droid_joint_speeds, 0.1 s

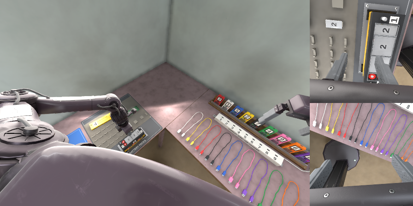R joints -19 129 25 116 -72 33 137, 417 -325 1256, 0 0 -100, 0 -100 0, 110. L joints 40 69 -77 112 -62 -28 96, 320 289 911, 0 0 -100, -47 -88 0, 50. Torso joints 908. Base. Head 20 54. Camera 122 25 1609, 54 20 -81, 34 -94 0

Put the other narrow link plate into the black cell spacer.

[0.02, -0.02, -0.01, 0.02, -0.01, 0.00, 0.00, 0.00, 0.12, -0.25, 0.09, -0.77, 0.02, 0.27, -0.49, 0.55, 0.000, 0.000, 0.000, 0.00, 0.00, 0.00]
